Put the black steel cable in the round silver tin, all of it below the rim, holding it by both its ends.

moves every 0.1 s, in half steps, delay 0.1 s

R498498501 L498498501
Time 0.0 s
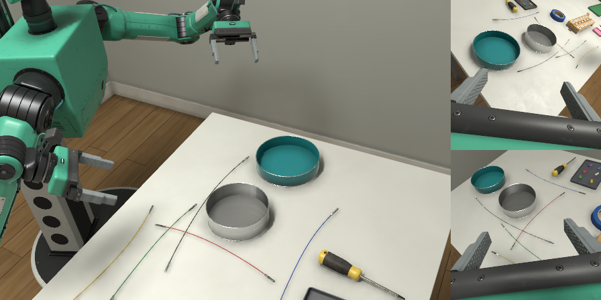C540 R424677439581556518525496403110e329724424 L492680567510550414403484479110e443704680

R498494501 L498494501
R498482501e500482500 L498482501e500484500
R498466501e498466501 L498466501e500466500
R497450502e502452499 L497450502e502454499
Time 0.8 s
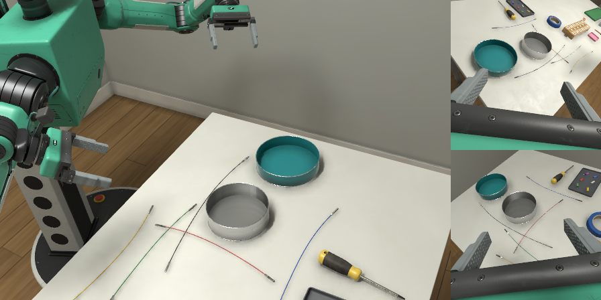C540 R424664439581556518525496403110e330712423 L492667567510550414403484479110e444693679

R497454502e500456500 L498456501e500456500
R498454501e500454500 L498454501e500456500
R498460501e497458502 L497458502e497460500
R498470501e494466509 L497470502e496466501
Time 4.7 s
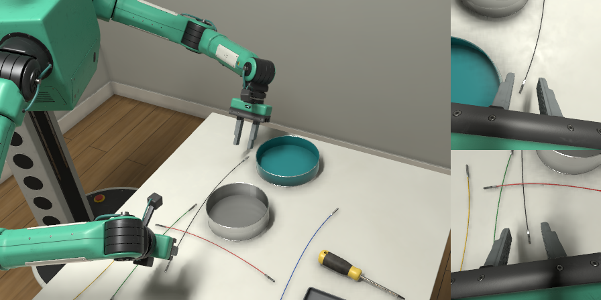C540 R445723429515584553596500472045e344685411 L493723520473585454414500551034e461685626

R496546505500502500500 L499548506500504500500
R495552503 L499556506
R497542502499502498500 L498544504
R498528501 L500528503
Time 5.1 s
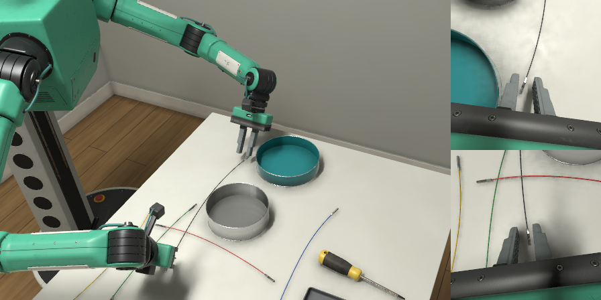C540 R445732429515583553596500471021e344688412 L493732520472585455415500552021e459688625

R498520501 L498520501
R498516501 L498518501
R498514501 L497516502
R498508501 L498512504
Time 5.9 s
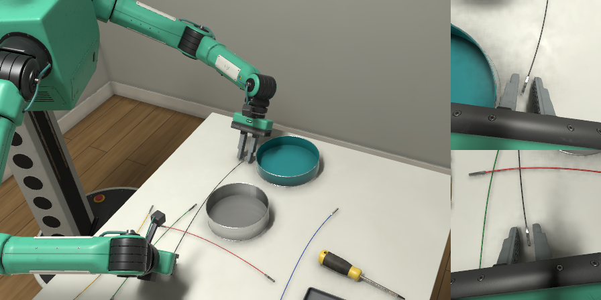C540 R444737430516583553596500471021e344690414 L493736520472584454415501552020e458690624

L497498502
R500498503
hold
R500496503 L497496502
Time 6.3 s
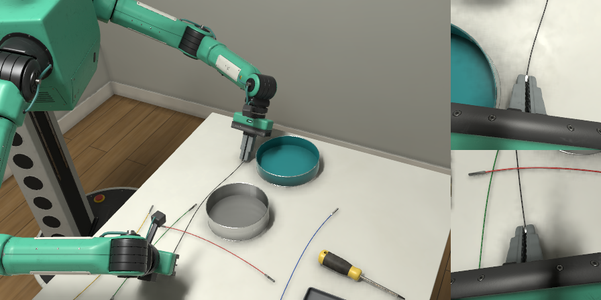C540 R445737429516583553596500471004e343690413 L493736520472585455415500552004e458690624

R498484501 L498482501e499500496
R498466501 L500464503
R497448502502500499500 L498442501
R497436502 L498424501502500499500
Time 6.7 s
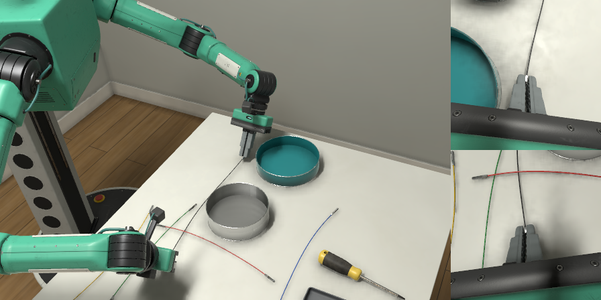C540 R445733429516583553596500471004e343689413 L493731521472585455415500552004e458690624

R496428501504502499500 L500412497503502498500
R494420499504502499500 L505402494505504497500
R489416498503506498500 L508400487503506498500
R486412498503508498500 L512400482502508499500
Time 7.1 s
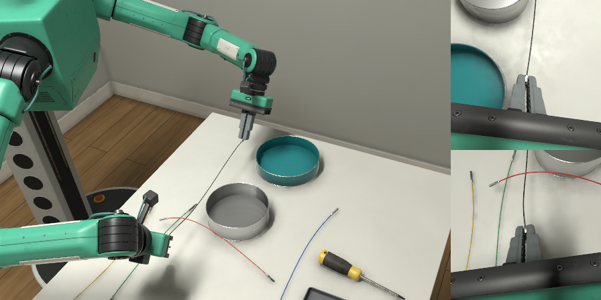C540 R444717429518582555595499470004e342684410 L494713519473587458416500554004e463681624

R485408496502508499500 L512402479500510500500
R485404493502508499500 L513402476500510500500
R485402493500508500500 L510402476500508500500
R485402493501506502500 L507400478500506500500
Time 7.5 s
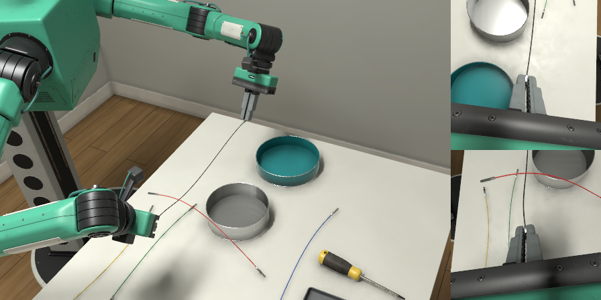C540 R441699428523581554593498463004e340681409 L497693514471587460419500559004e467669617

R487400492 L500400483499504498500
R490400492 L496400488e508448470
R494398495500500500500 L494398495e506450474
R496404498 L494404499
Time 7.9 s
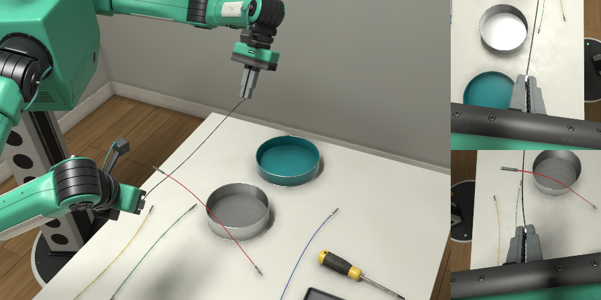C540 R439678426523581554592499461004e342675406 L497672511470587461421500561004e470657610

R496438501 L496438501
R497476502
L498498501
hold
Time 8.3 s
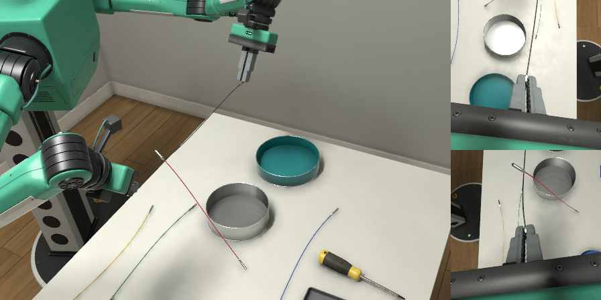C540 R439668425523581554592499461004e345669404 L497662510470587461421500561004e471650608

hold
hold
hold
hold
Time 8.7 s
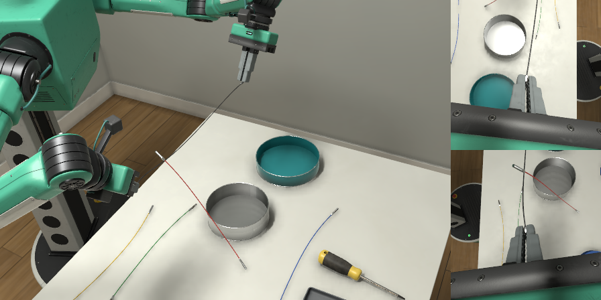C540 R439668425523581554592499461004e345669404 L497662510470587461421500561004e471650608

hold
hold
hold
hold
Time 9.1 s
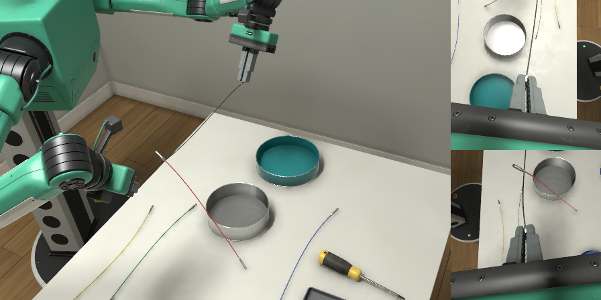C540 R439668425523581554592499461004e345669404 L497662510470587461421500561004e471650608

hold
hold
hold
hold
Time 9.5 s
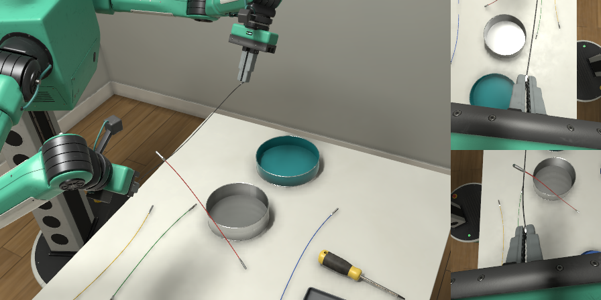C540 R439668425523581554592499461004e345669404 L497662510470587461421500561004e471650608

hold
hold
hold
hold
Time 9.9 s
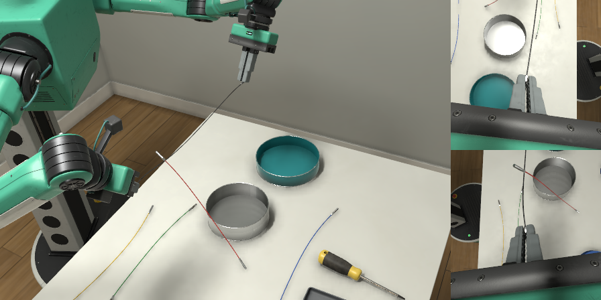C540 R439668425523581554592499461004e345669404 L497662510470587461421500561004e471650608

hold
hold
hold
hold
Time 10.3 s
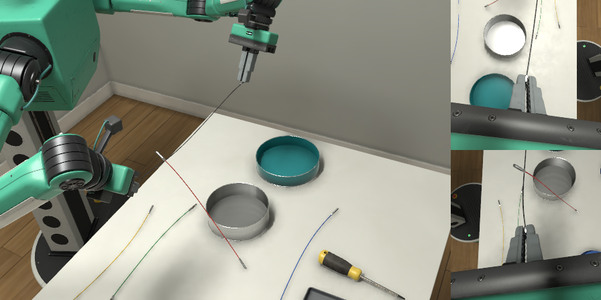C540 R439668425523581554592499461004e345669404 L497662510470587461421500561004e471650608

hold
hold
R497504502 L497506502
R493542505 L493542505
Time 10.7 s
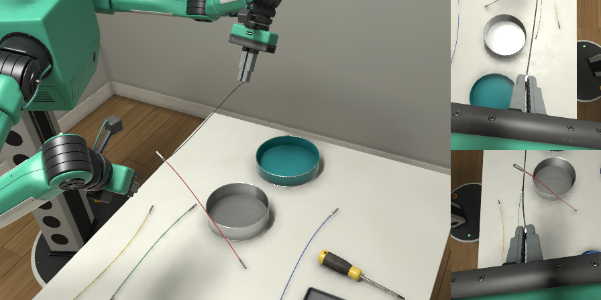C540 R439668425523581554592499461004e345669404 L497662510470587461421500561004e471650608

R490584507 L490584507
R490606510 L489608508
R490608507 L489610508
R489608508 L488608511
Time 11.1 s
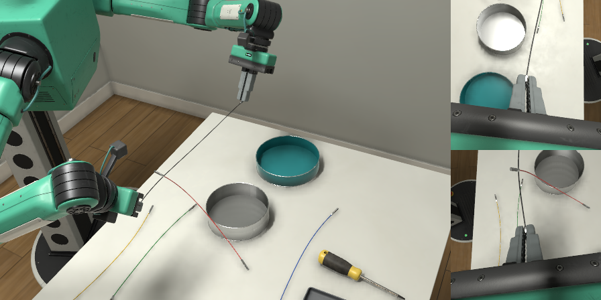C540 R438685426523581554592499462004e341678408 L495680511470587461421500561004e470659611

R487608509 L487608509
R489608508 L487608509
R490600507 L489602508
R492562506 L492564506
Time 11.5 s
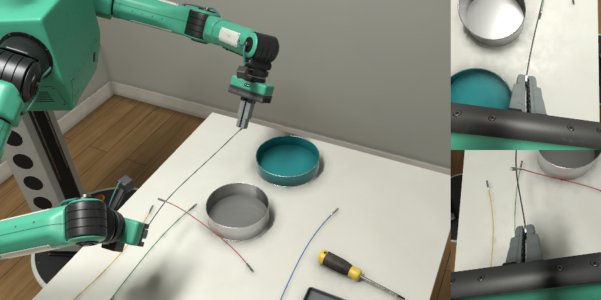C540 R435709427523581554592500462004e335688414 L493703513470587461421500561004e466671615

R495522503 L498522504
hold
hold
hold
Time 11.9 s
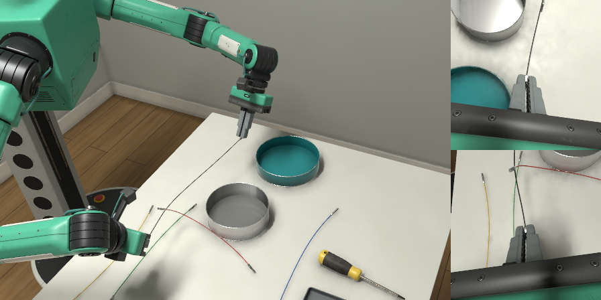C540 R435714428523581554592499461004e333691417 L493709513470587460421500561004e465676616

hold
hold
hold
L497498502
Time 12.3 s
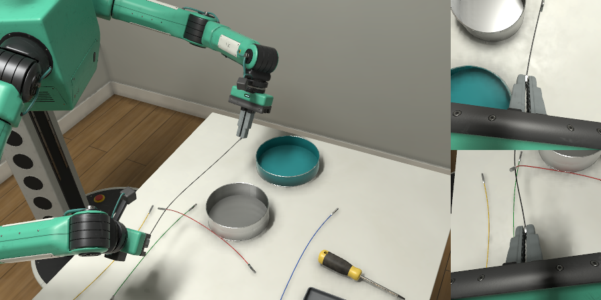C540 R435714428523581554592499461004e333691417 L493709513470587461421500561004e465675616

hold
hold
hold
hold
